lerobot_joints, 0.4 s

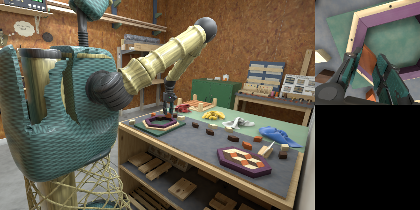R joints 126 17 43 112 -63 -50 7, 653 -15 106, 0 -1 -100, -89 46 0, 34. Torso joints 595. Base. Camera -303 -841 508, 69 68 -27, 71 -70 4
{"j1.pos": 126.2, "j2.pos": 17.3, "j3.pos": 42.6, "j4.pos": 112.1, "j5.pos": -63.3, "j6.pos": -49.8, "j7.pos": 7.1, "grip.pos": 30, "t1.pos": 594.7, "forward.pos": 0.0, "left.pos": 0.0, "turn_left.pos": 0.0}

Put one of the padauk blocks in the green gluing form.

{"j1.pos": 125.3, "j2.pos": 16.5, "j3.pos": 42.0, "j4.pos": 112.1, "j5.pos": -64.1, "j6.pos": -48.6, "j7.pos": 7.4, "grip.pos": 25, "t1.pos": 594.7, "forward.pos": 0.1, "left.pos": 0.0, "turn_left.pos": 0.0}
